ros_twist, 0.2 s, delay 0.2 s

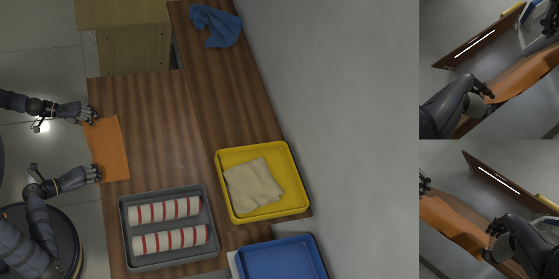R 389 4 895, 66 21 -72, 71 15 69, 35, tips 15 21 124, 21 72 125, 4 72 125, -13 73 121, -27 75 109. L 404 257 866, 70 -21 -69, -66 19 -73, 19, tips 15 -34 124, 21 -57 126, 4 -78 126, -13 -72 122, -28 -59 109. Base. Camera 442 -819 2424, 23 50 -84, 96 -24 12

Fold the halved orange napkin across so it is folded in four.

right_twist: {linear: {x: 0.000, y: 0.000, z: 0.000}, angular: {x: 0.00, y: 0.00, z: 0.00}}
right_gripper: {position: 0.036}
right_thumb: {thumb_x: 0.000, thumb_y: 0.000, thumb_z: 0.000}
right_index: {index_x: 0.000, index_y: 0.000, index_z: 0.000}
right_middle: {middle_x: 0.000, middle_y: 0.000, middle_z: 0.000}
right_ring: {ring_x: 0.000, ring_y: 0.000, ring_z: 0.000}
right_little: {little_x: 0.000, little_y: 0.000, little_z: 0.000}
left_twist: {linear: {x: 0.000, y: 0.000, z: 0.000}, angular: {x: 0.00, y: 0.00, z: 0.00}}
left_gripper: {position: 0.000}
left_thumb: {thumb_x: 0.000, thumb_y: -0.011, thumb_z: 0.000}
left_index: {index_x: 0.001, index_y: 0.018, index_z: -0.005}
left_middle: {middle_x: 0.000, middle_y: 0.000, middle_z: 0.000}
left_ring: {ring_x: 0.000, ring_y: 0.000, ring_z: 0.000}
left_little: {little_x: 0.000, little_y: 0.016, little_z: 0.000}
cmd_vel: {linear: {x: 0.000, y: 0.000}, angular: {z: 0.00}}
